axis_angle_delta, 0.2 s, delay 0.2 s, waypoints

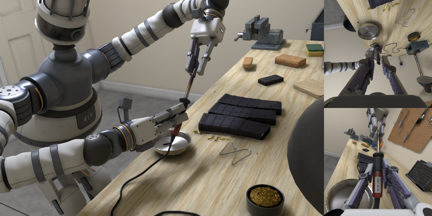R 473 -70 114, 35 93 -1, 85 -32 41, 20. L 477 52 195, 3 -76 -64, 99 -6 12, 18. Camera 853 -731 499, -48 76 -43, 86 50 -9

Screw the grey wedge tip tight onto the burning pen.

right position: 0.0 0.0 0.0; rotation: 0.06 -0.79 -0.61 2.5; gripper: 0.0
left position: -0.3 0.0 0.0; rotation: -0.02 0.77 0.64 34.5; gripper: 0.0
